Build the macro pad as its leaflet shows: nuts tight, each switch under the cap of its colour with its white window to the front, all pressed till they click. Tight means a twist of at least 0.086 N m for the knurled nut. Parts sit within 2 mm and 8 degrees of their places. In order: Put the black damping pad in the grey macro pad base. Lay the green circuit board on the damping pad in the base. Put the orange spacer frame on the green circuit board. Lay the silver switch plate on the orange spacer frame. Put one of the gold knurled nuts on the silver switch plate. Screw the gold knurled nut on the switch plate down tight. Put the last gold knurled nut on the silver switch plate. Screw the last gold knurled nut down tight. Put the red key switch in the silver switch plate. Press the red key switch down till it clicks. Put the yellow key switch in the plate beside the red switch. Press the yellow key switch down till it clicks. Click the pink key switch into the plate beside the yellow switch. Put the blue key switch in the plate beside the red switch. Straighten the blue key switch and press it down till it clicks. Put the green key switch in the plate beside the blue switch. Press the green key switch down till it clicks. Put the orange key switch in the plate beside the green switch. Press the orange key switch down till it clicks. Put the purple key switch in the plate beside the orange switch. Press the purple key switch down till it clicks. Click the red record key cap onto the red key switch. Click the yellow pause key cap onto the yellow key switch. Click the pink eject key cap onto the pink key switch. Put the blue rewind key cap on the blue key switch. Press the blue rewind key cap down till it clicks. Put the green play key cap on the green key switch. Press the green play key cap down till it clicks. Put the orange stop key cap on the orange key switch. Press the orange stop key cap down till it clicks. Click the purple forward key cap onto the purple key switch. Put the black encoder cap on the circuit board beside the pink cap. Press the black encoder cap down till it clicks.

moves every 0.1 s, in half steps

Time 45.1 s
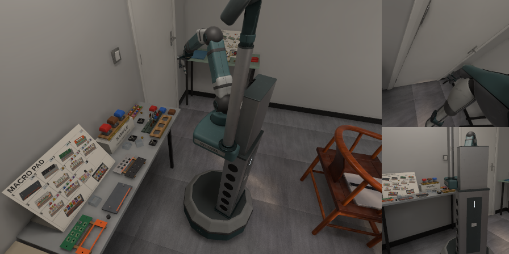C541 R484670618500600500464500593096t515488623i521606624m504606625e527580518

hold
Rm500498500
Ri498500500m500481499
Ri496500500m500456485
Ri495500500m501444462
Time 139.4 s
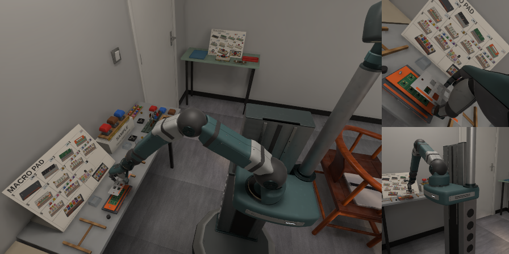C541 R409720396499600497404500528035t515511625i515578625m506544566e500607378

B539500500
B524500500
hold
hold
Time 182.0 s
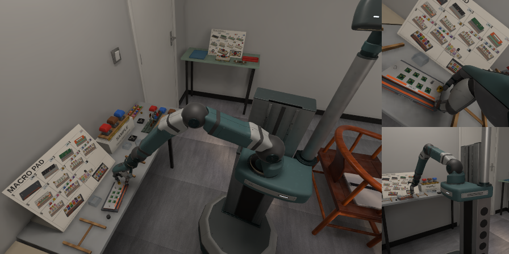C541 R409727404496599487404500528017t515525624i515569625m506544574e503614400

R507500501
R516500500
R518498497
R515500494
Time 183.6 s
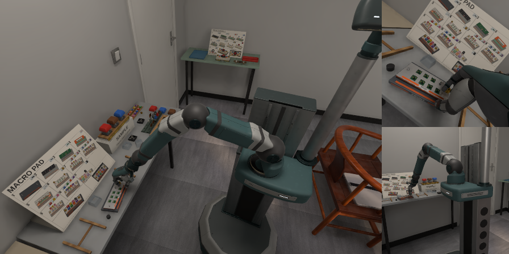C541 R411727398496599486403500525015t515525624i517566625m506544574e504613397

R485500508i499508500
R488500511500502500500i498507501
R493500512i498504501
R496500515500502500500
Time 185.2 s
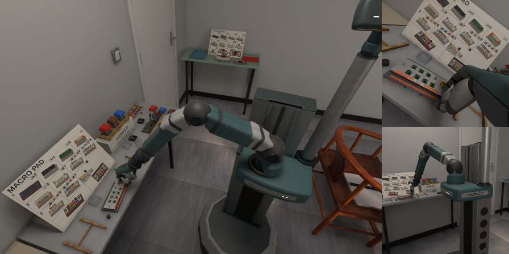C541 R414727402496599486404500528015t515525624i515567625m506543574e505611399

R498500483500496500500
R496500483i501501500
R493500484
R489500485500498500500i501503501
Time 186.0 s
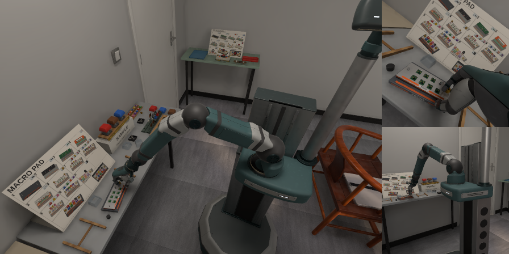C541 R411727398496599486403500525015t515525624i516566625m506544574e504613397

R485500508i498508501
R487500513
R493500515500502500500
R496500515
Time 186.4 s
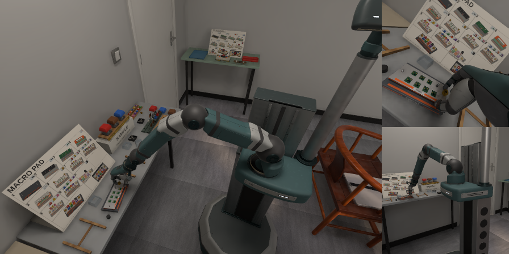C541 R408727400496599486403500526018t515525624i515573626m506544574e503615398

R501500514500502500500
R504500514500502500500i500498500
R506498515500504500500i501496500
R506500515
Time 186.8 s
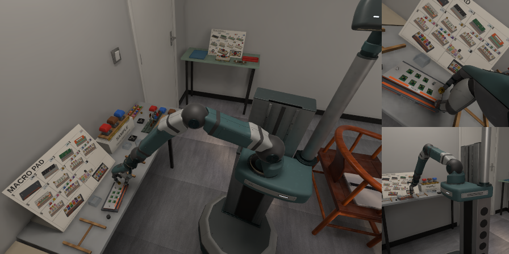C541 R409727403496599486404500528018t515525624i515571626m506544574e503615399

R504500511500502500500i500496499
hold
Ri500499500
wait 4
R507500501
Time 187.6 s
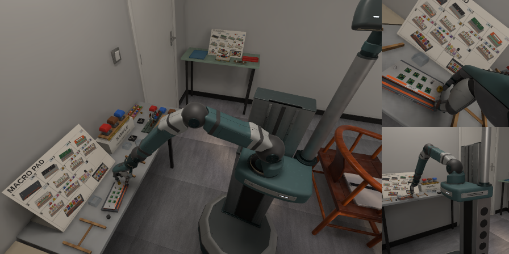C541 R409727404496599486404500529017t515525624i516569626m506544574e503614400

R516500500
R518500497
R516500493
R512498489500498500500
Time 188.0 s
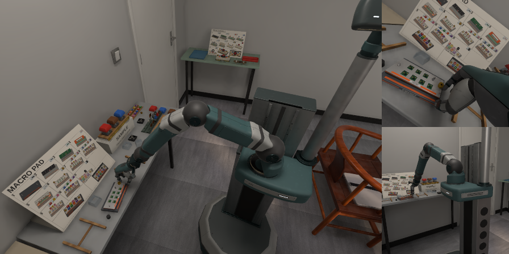C541 R413727404496599486404500529017t515525624i515571626m506544574e504612400

R510500485i500498499
R506500484500498500500i500498499
R504500483500498500500
R498500480500496500500
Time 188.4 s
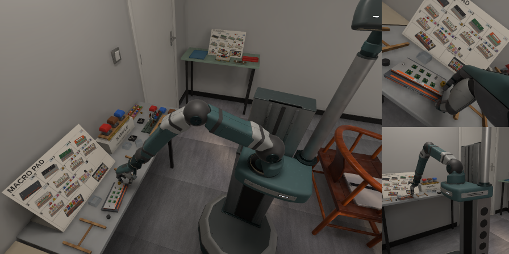C541 R414727402496599486404500528016t515525624i515569625m506544574e505611399

R494500476i501499500
R490500478500496500500
R487502484i500503501
R486502491i500504501
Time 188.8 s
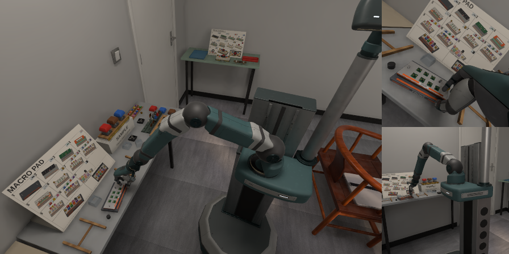C541 R412727398496599486403500526015t515525624i516565625m506544574e504612397

R485502496i500505501
R484500500
R483500504i499507501
R485500508
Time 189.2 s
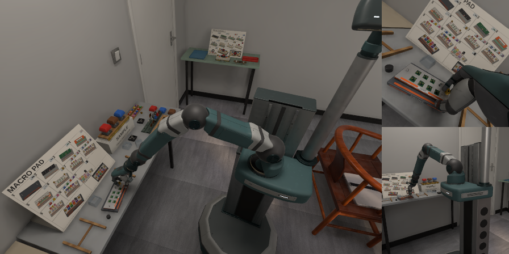C541 R410727398496599486403500525016t515525624i516568625m506544574e503614397

R490500512500502500500i498507501
R493500515
R496500515500502500500
R501500514500502500500i499499500
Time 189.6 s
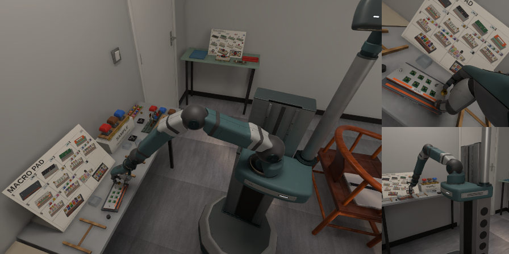C541 R408727401496599486404500527019t515525624i515573626m506544574e503615398

R504500514i500497500
R508498512500502500500i501496500
R511500509500502500500
R513500506i501496499
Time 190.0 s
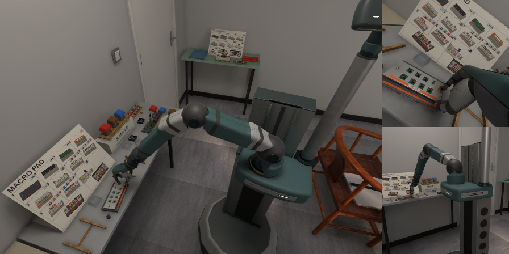C541 R410727403496599486404500528018t515525624i515572626m506544574e503614399

R515500504i500495499
R516500500
R515500494i500494499
R516500490i501494499
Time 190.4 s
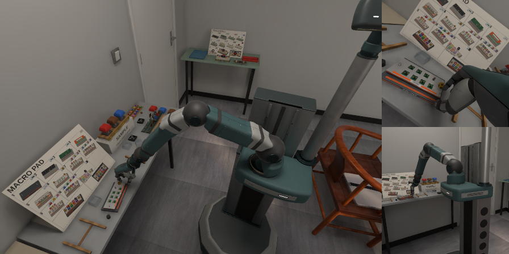C541 R412727403496599486404500528017t515525624i515570625m506544574e504612400

R516500490i501495499
Ri501499500
R504498498i500501500
Ri500503500
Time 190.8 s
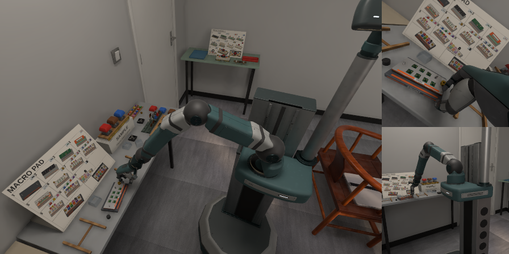C541 R415727402496599486404500528016t515525624i516567625m506544574e505611399

Ri499502500
hold
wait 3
R500488500
R500478500
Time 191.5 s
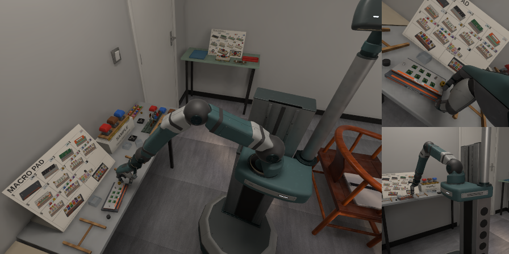C541 R414726402496599486404500528016t515525624i515569625m506544574e505610399

R500472500
R501478498500500500500
R501486498
hold
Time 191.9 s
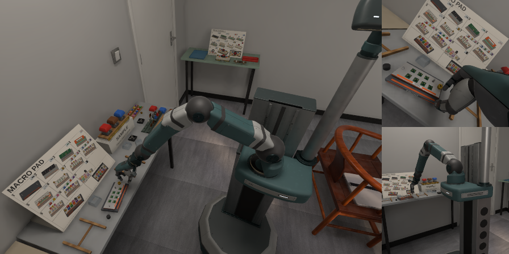C541 R415722402496599486404500528016t515525624i515569625m506544574e507607399

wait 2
Rt500499501i500502501
Rt499491502i499511502
Rt499478502i499524502
Rt500469499i500530499
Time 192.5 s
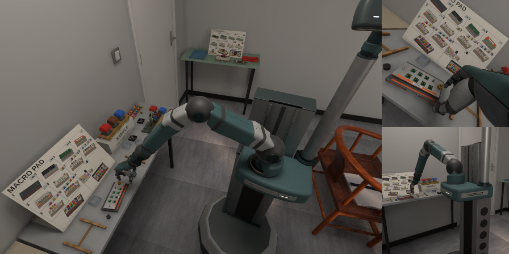C541 R415722402496599486404500528039t514511626i514587628m506544574e507607399

Rt501472497i501525496
hold
hold
Rt500497499
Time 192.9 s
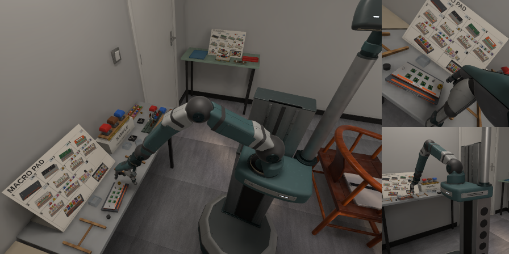C541 R415722402496599486404500528069t515488623i515601625m506544574e507607399

hold
Rt500508501i500497500
R497500500504494501500t500516500i500489500
R493502499510488501500t500516498
R490504499514480502500t500513492
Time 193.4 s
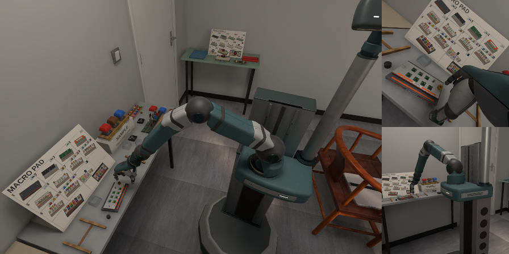C541 R414722402496599490403498522048t516504623i515590626m506544574e507608399

R488504498520474501500t500513484i500492488
R487504497522470502500t500510486i500488482
R487504497523470504500t501512490i501490484
R486506498524470502500t501510496i501491492
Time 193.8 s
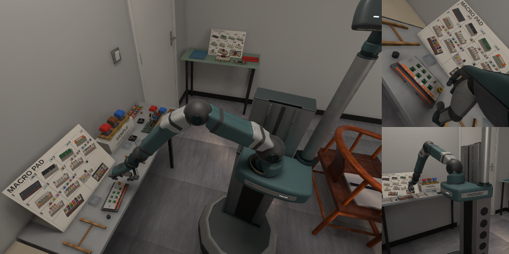C541 R411723402495600504400495504029t516516608i516578610m506544574e505610398

R486506498524470502500t500503500i500501501
R487506497524470502500t500502499i501496499m500500499
R487506497524470502500t500501499i501495499m500500501
R486506498526470503500
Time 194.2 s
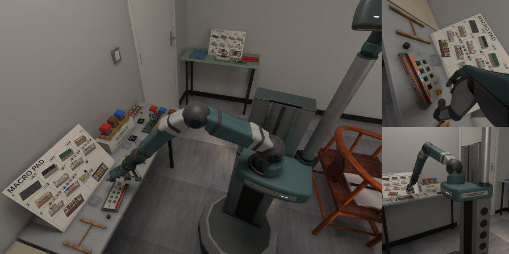C541 R408724403491597522402496478021t517522606i517572608m506544574e504612397

R486508498525470505500t500502500m500500501
R487506497523472504500t500501500i500499500
R490504497522474502500i500498499m500500499
R491504498517480501500t501501500i500499500
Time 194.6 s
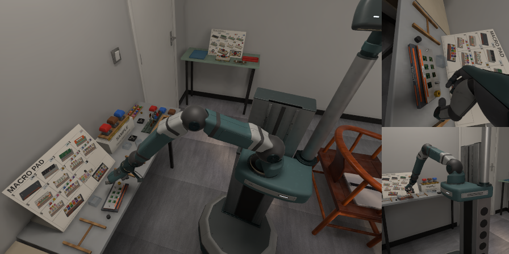C541 R405725403483592535409499459018t517524606i517569607m506544574e503615396

R494504498512486502500t500501500i500498500
R497502500507492501500i500500501
R500500500
Ri500501500
hold
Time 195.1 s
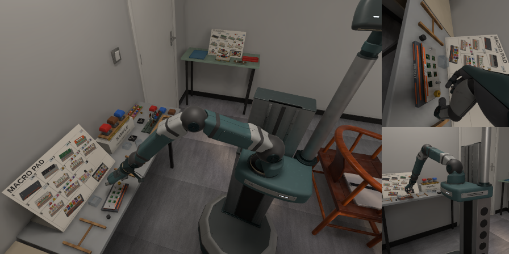C541 R405726403481590538411500455017t517525606i517570608m506544574e502615396

hold
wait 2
R500510500t500501500i500499500
R500520500t500503499i500497499m500500499
R500524500t500501500i500499500m500500501
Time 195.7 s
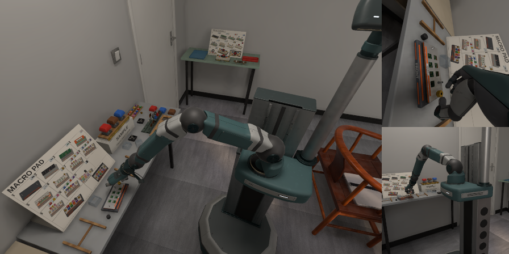C541 R404728403481590538411500455015t517526606i517568607m506544573e502617396

R501522498t500503499i500497499m500500499
Rt500499500i500499500m500500501
R500504500t500502499i500497499m500500499
Rt500501501i500499501m500500501
R500500500t500501500i500499500m500501500
Rt501503501i501496501m500500501
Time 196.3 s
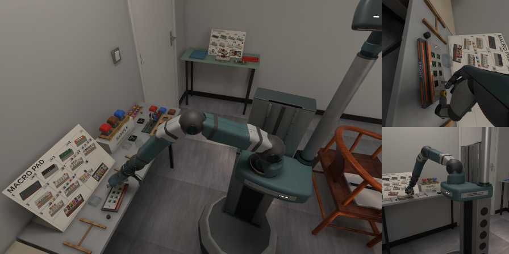C541 R405731403481590538411500455012t517528606i517566608m506543574e501619396

Rt501504500i501495500
hold
Rt500503500i500495500
Ri500495500
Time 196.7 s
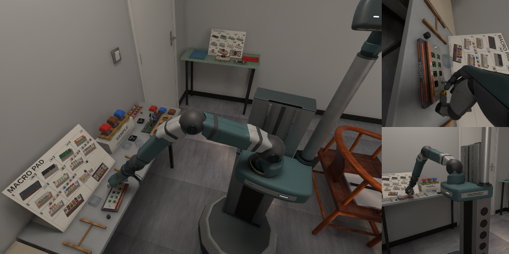C541 R405730403481590538411500455006t518531606i518561608m506543574e501619396

R498500499t500497500i500495500
hold
R500502500t501508496i502493495m500500499
Rt502518492i503486490m500500497
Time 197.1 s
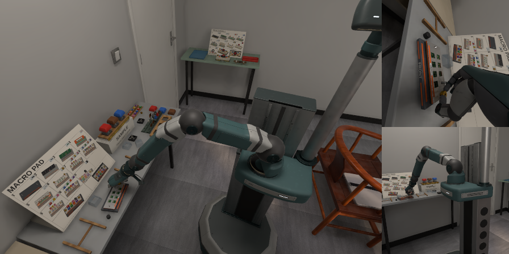C541 R404730402481590538411500455006t517529606i518557608m506543574e501619396

Rt502519491i503485490
R500500500497502500500t502513494i502488493m500500497
R499500502484518494500t502510495i501490494m500500497
R497500503469536487500t502513493i502487492m500500497
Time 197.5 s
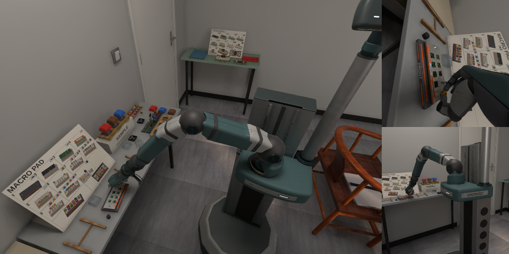C541 R405730402484592535409499459003t517532607i518558608m506543570e501619396

R496502505461548488500t502515492i503485490m500500497
R496502505461550491500t503517490i504483488m500500497
R499504504463550495500t503514491i502485490m500500497
R499504504463548498500t504517490i503483489m500500497
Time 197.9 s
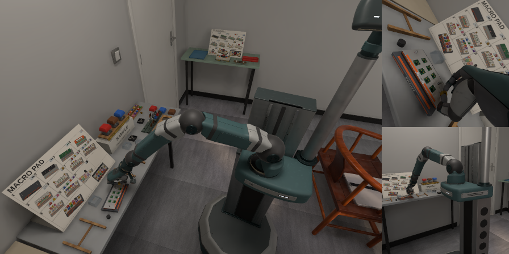C541 R405730402499599511400500492003t517533607i519558608m506544567e501620398

R501504506465550502500t504519488i504481487m500500497
R501504506465550505500t504521487i505480485m500501498
R502506504465548507500t503521486m500501498
R502506504464548512500m500501499
